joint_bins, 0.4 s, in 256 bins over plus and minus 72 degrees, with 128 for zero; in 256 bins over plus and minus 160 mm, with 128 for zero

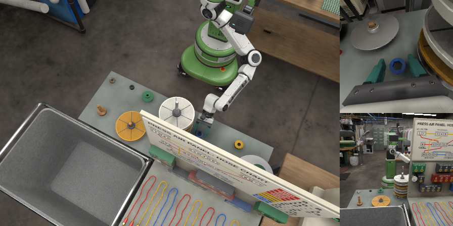R joints -81 60 102 90 -33 -31 147, 891 210 28, 79 3 -61, 4 -100 0, 62. Torso joints 383. Base. Camera 1382 263 1548, -33 -17 -93, -44 90 -1

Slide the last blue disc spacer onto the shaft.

129 127 129 126 129 129 128 55 128 128 128 128
